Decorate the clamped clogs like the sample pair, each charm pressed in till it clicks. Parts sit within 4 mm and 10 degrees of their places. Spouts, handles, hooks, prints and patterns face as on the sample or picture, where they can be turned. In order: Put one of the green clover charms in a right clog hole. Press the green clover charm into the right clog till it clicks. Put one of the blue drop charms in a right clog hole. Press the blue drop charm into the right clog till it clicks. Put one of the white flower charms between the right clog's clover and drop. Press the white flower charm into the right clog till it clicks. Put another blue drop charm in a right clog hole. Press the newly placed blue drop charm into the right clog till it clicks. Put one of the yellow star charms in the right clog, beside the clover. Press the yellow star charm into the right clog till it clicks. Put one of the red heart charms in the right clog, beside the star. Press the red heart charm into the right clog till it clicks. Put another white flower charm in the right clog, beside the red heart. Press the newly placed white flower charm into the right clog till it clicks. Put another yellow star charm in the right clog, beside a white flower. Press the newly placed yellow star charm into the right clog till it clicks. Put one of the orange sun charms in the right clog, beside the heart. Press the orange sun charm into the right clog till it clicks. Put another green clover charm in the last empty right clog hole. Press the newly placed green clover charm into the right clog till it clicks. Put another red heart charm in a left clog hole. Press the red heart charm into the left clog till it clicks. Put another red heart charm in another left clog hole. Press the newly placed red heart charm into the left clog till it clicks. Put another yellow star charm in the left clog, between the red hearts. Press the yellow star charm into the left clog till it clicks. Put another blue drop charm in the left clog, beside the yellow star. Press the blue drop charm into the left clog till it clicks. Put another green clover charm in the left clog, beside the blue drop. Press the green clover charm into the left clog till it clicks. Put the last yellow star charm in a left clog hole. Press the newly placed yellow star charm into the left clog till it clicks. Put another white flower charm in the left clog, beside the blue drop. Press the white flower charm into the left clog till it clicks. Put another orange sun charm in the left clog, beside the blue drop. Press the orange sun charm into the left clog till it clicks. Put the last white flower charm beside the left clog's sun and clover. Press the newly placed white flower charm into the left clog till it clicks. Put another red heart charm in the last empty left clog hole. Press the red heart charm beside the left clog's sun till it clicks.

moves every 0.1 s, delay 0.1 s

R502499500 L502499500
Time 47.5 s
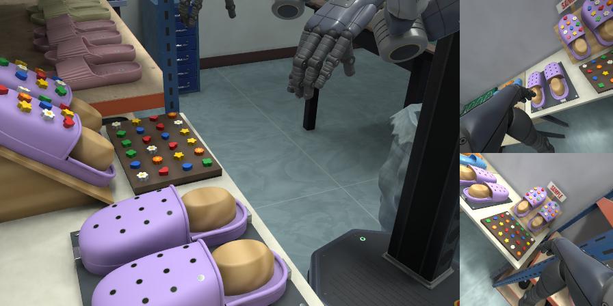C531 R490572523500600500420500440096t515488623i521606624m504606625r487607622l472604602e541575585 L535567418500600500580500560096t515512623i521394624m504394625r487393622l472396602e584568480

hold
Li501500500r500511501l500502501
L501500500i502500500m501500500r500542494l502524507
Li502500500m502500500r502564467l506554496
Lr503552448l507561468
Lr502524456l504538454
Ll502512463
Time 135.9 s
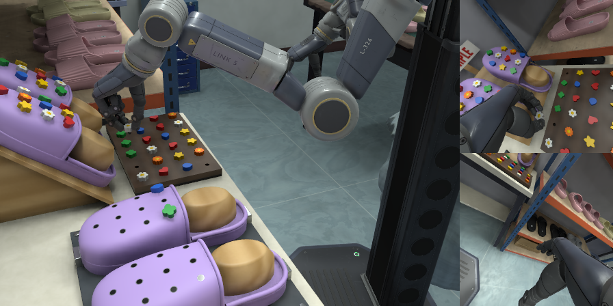C531 R549628561500600500400500491096t515488623i521606624m504606625r487607622l472604602e573575492 L453602446507600503594494467013t515467625i524439626m506440626r490457556l478458551e540585429

L520492453499490498500
L520492453499490497500
L519492453499490497500
L519493453499490497500e505499487
L519494452500490497500
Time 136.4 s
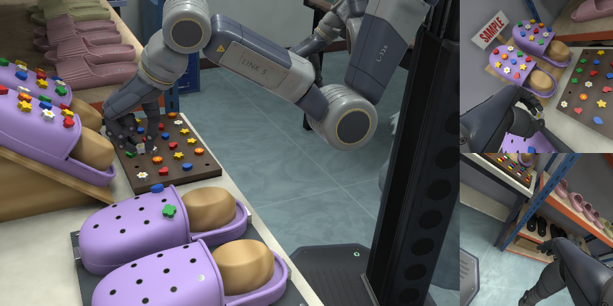C531 R550628561500600500400500491096t515488623i521606624m504606625r487607622l472604602e573575492 L463598420511599504598490486013t515467625i524439626m506440626r490457556l478458551e546587424

L519495453500490498500
L518501460499491498500
L516507468499491497500
L510511483499493498500
L505511496499495499500
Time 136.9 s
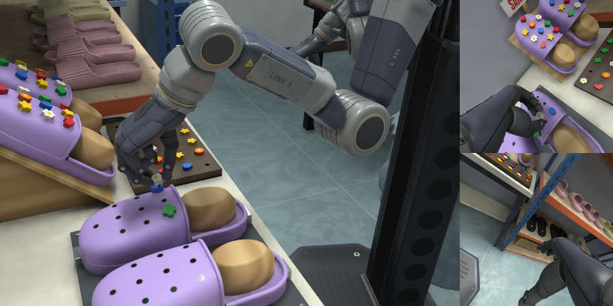C531 R550628561500600500400500491096t515488623i521606624m504606625r487607622l472604602e573574492 L473599398514599506599486504013t515467625i524439626m506440626r490457556l478458551e549587419

L502507501
hold
hold
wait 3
L501499502
hold
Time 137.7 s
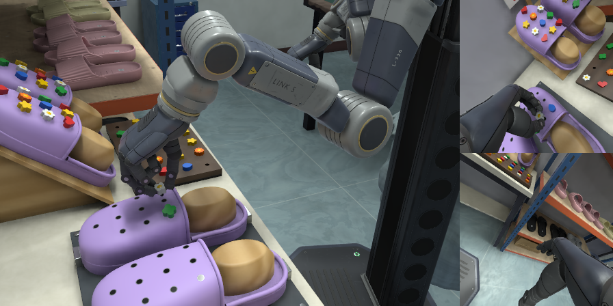C531 R549628561500600500400500491096t515488623i521606624m504606625r487607622l472604602e573574492 L473602397515599506599485507013t515467625i524439626m506440626r490457556l478458551e550588420

hold
hold
L501502500500501500500t500491497i499505498m500505498
L502506500t500492498
L503507500500501500500t500493498i499504498m500504498r500501501l500500501
L503505501t500494499i499503499m500503499r500501502l500501502
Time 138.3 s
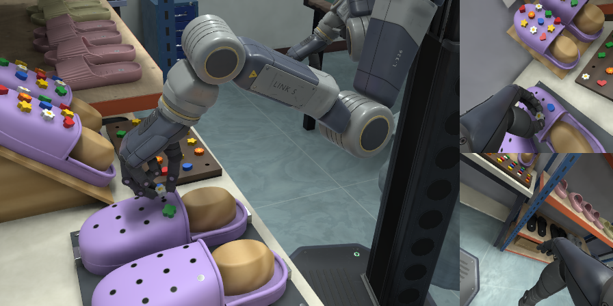C531 R549628561500600500400500491096t515488623i521606624m504606625r487607622l472604602e573574492 L473604397515599506599485506013t515468625i524440625m506440626r490457556l478458551e551588421

L502504501r500501503l501501503
L501503501t500495499i500502500m500502499l501500501
L501503501t500498500i500501500m500501500r500500499l500499499
Lt500501500i500499500m500499500
Lt500502500i500498500m500498500
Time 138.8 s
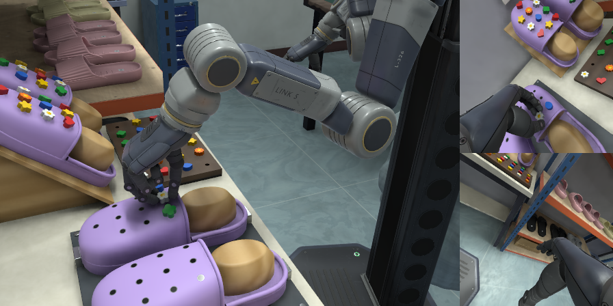C531 R549628561500600500400500491096t515488623i521606624m504606625r487607622l472604602e573574492 L474606397515599506599485505015t515469625i524439626m506439626r490458558l478459552e552589422

Lt500503499i500497499m500497499
L501498501t500504500i500496500m500496500
Lt500504500m500495500r500500503l501502502
Lt500502500r500501504l500501503
Li500499500l501502506
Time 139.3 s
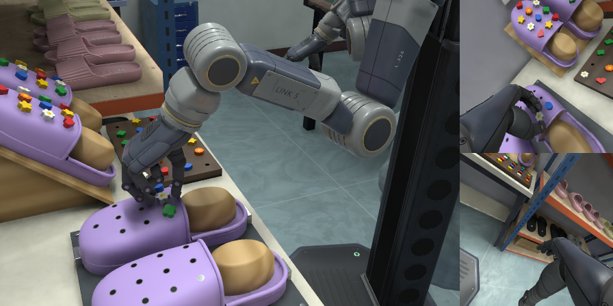C531 R549628561500600500400500491096t515488623i521606624m504606625r487607622l472604602e573574492 L474606398515599506599485505024t515473625i524434625m506434626r490458558l478459553e552589422

L500498500i500499500r500503504
L499492500500500502500r500502504l500500503
L496487500500500505500t500503499i500497500m500498499l500500502
L488491499500500506500i500497500r500500502l500500502
L483498499499499505500m500498500
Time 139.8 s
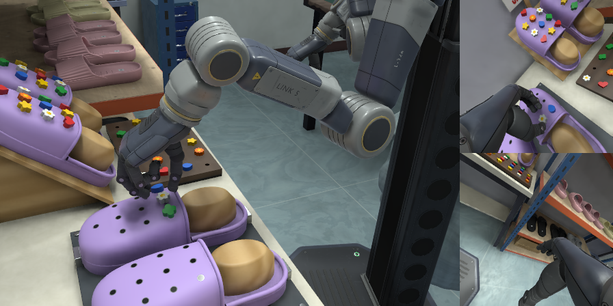C531 R550628561500600500400500491096t515488623i521606624m504606625r487607622l472604602e573574492 L472603397510599506599490505028t515474624i524432625m506432625r490461564l478461558e552589421

L489506500r500499501
L499512501500500501500r500499501
L504518502
L505522502
L505523502t500501501
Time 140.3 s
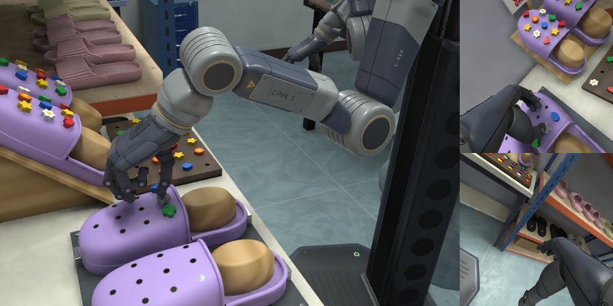C531 R550628561499600500400499491096t515488623i521606624m504606625r487607622l472604602e573574492 L468605397505600505600494506029t515475623i524431625m506430625r490460566l478461560e552589422

hold
Lt501504503
hold
L502519501t501505504
L500503501t501505503
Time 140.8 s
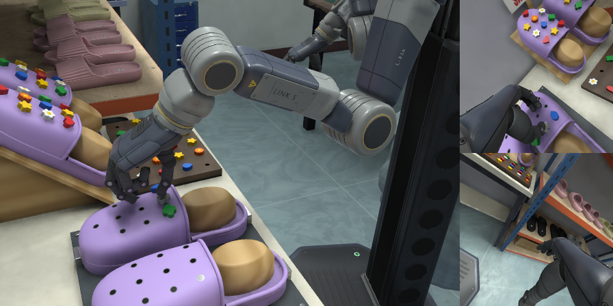C531 R550629561499600500400499491096t515488623i521606624m504606625r487607622l472604602e573574492 L468605397507600505600493506028t515473623i524431625m506430625r490460566l478461560e552589422

L497486501501501500500t501503502i500504500m500504500
L495477508500505502500t501500500i500503500m500503500
L496477519499509503500t500491498i499505500m500505499r500500499l500500498
L495489535499511503500t500487497i499506499m500506498r500500497l501500497
L492498546500511502500t499499500i500501500m500501500r500500501l501500500
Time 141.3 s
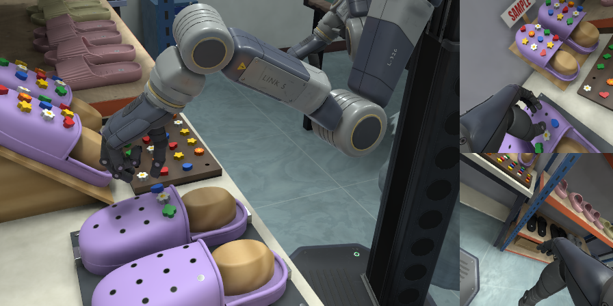C531 R550628561500600500400500491096t515488623i521606624m504606625r487607622l472604602e573575492 L465598405506600504600495494018t515469624i523436625m506436625r490460564l479461558e548587421

L491505551500511501500
L491508550500511502500l500500502
L491508550500511502500t500502500
L491507550500511502500i500499500
L492507550500511501500
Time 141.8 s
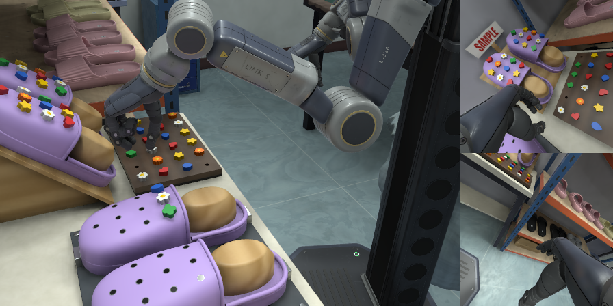C531 R549628561500600500400500491096t515488623i521606624m504606625r487607622l472604602e573574492 L460601430504600503597497475022t515472624i524435625m506435625r490460566l479461559e548588426

L492508550500511501500
L491508550500511502500
L491508550500511502500
L491507550500511502500
L491508550500512501500
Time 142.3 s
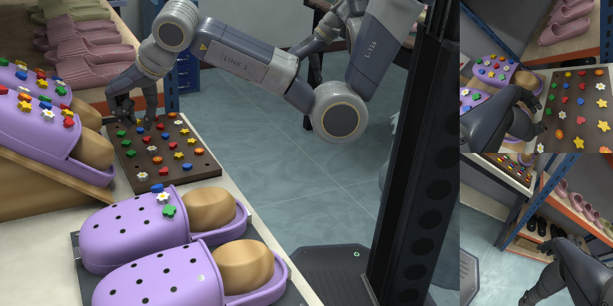C531 R549628561500600500400500491096t515488623i521606624m504606625r487607622l472604602e573574492 L455606458503600502589498455022t515472624i524434625m506435625r490460566l479461559e545588430

L492510549500512501500
L492512547500511502500
L494517539499511502500
L496522528499510501500
L498520514500508501500
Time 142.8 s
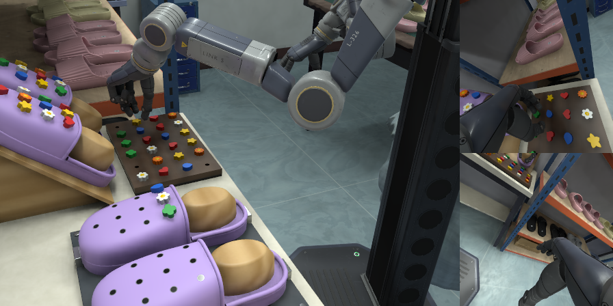C531 R549628561500600500400500491096t515488623i521606624m504606625r487607622l472604602e573574492 L450615483501600499576499435022t515472624i524434625m506435625r490460566l479461559e537584436

L500514504501505501500
L501507500
hold
hold
hold
hold
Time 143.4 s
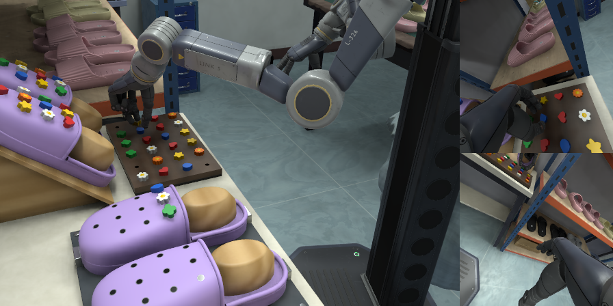C531 R550628561500600500400500491096t515488623i521606624m504606625r487607622l472604602e573574492 L450619484500600500573500432022t515472624i524434625m506435625r490460566l479461559e537584436

hold
L501499499
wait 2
L501500500
hold
L501501500
L501506500
L501511500t500496500i500504500m500504500
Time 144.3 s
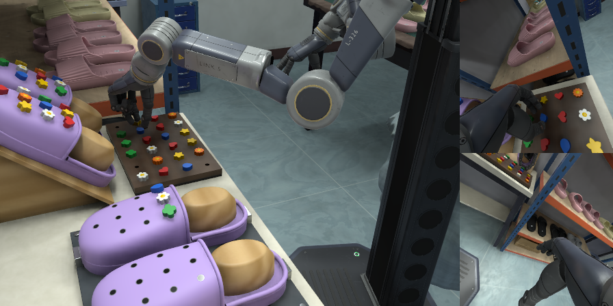C531 R549628561500600500400500491096t515488623i521606624m504606625r487607622l472604602e573574492 L450619484500600500574500432022t515472624i524434625m506435625r490460566l479461559e537584436

L501510500i500505500m500505500
L501506500t500496500i500505500m500505500
L501502500t500496500i500505500m500505500
Lt500501500i500505500m500505500
Lt500499500i500501500m500501500
